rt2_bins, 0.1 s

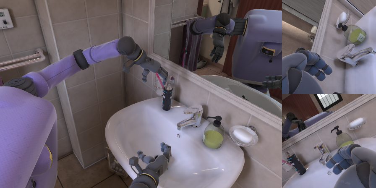R 582 89 941, -24 91 -33, 97 26 1, 71, tips 17 -3 105, 26 83 107, 7 83 107. L 611 385 1050, 14 29 -95, -97 23 -8, 68, tips 17 2 106, 26 -82 107, 7 -82 107. Camera 524 -414 1531, 3 82 -57, 100 -3 1

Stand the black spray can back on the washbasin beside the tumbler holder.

1 128 128 128 128 128 128 36 128 128 128 128 128 128 128 128 128 128 128 128 128 128 128 44 128 128 128 128 128 128 128 128 128
